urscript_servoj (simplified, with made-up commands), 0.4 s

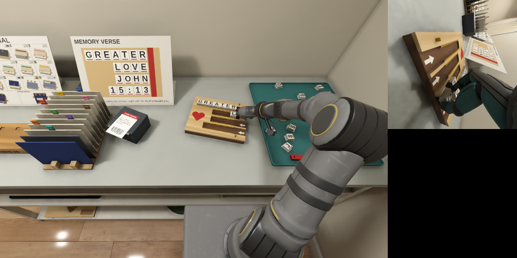R joints 40 30 22 109 66 35 -165, 543 -57 40, 56 -13 -82, 24 97 1, 12, tips 14 21 104, 13 54 105, 6 37 53. Torso joints 449. Base. Head 0 53. Camera 14 158 633, 61 0 -79, 0 -100 0
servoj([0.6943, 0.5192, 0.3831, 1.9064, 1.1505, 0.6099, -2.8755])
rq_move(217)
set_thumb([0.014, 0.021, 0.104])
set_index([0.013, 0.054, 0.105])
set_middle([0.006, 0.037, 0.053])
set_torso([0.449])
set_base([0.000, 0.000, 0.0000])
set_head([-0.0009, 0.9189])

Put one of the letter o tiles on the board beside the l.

servoj([0.7735, 0.5372, 0.5299, 1.9660, 1.2504, 0.4964, -3.0152])
rq_move(255)
set_thumb([0.015, 0.034, 0.101])
set_index([0.015, 0.041, 0.101])
